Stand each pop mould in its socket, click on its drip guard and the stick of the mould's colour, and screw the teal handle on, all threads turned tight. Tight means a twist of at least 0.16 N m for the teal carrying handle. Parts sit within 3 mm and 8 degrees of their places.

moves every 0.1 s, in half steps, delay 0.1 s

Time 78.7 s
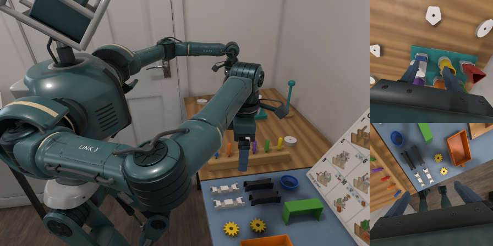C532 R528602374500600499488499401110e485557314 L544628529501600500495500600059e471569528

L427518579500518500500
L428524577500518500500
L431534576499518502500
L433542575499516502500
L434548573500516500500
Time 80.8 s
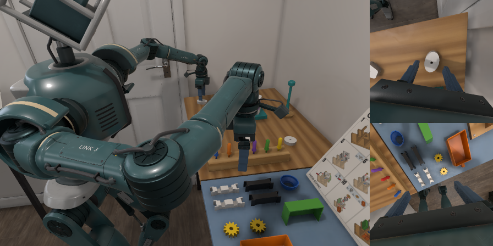C532 R528602374500600499488499401110e485557314 L512652567500600500529500596059e449569537

hold
L500500500
hold
hold
hold
L500516500
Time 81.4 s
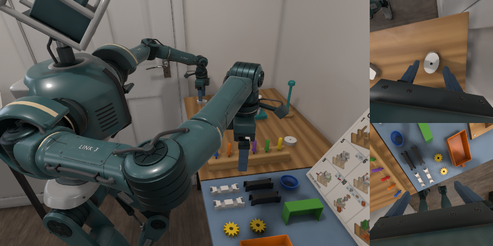C532 R528602374500600499488499401110e485557314 L512653567500600500529500596059e449569537

L497532501
L497532501502500501500
L499524502502500501460
L500514500500500500460
L500506500500500500460
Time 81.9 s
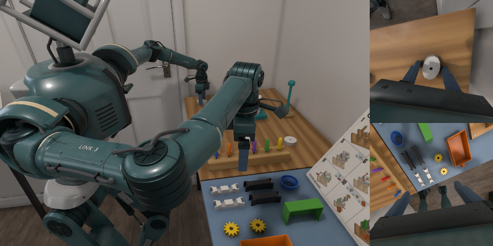C532 R528602374500600499488499401110e485557314 L511660568500600500529500596050e452571536

L500502500500500500460
L500502500500500500490
L500502500500500500490
L500502500500500500490
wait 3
L501478496
L504452489
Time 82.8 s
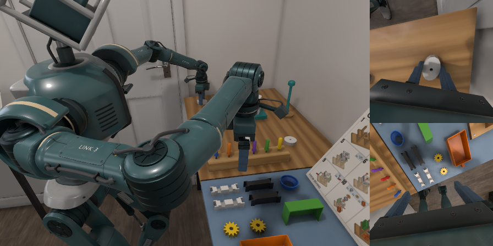C532 R528602374500600499488499401110e485557314 L511659567500600500529500596039e452572536

L507438466
L513436441
L516438432
L518440428
L518440426
